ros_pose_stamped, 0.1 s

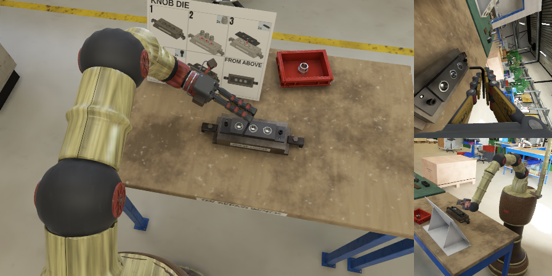R 616 -229 154, -29 -91 -29, -32 -19 93, 6. Base. Camera 89 -196 968, 47 8 -88, 13 -99 -2
pose: {position: {x: 0.6164, y: -0.2292, z: 0.1535}, orientation: {x: 0.771, y: -0.223, z: -0.018, w: 0.597}}
gripper: {position: 0.0062}
base: {forward: 0.0000, left: 0.0000, turn_left: 0.000}

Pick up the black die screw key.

pose: {position: {x: 0.6127, y: -0.1924, z: 0.1407}, orientation: {x: 0.749, y: -0.142, z: -0.022, w: 0.647}}
gripper: {position: 0.0039}
base: {forward: 0.0000, left: -0.0001, turn_left: 0.000}
